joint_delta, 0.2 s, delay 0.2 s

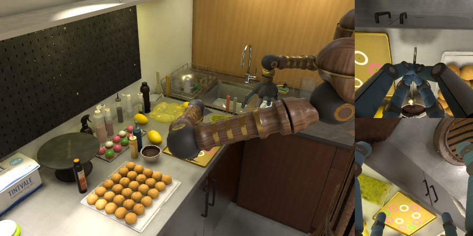R joints 88 69 -103 138 66 -98 -37, 427 -360 230, 0 0 -100, 4 100 0, 195, tips 0 -110 179, 109 0 179, 0 109 179, -109 0 179. L joints 32 71 -106 100 64 -77 31, 638 56 109, 8 0 -100, -74 67 -5, 0, tips 0 8 178, 8 1 178, -1 -10 179, -9 -2 179. Torso joints 519. Base. Camera 70 1095 1035, 45 -73 -51, -85 -52 0

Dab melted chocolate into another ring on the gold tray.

R499500500499500500500500t500500500i500500500m500500500r500500500 L500500500499500501499500t500483489i474499482m501527481r528502480 B504504488
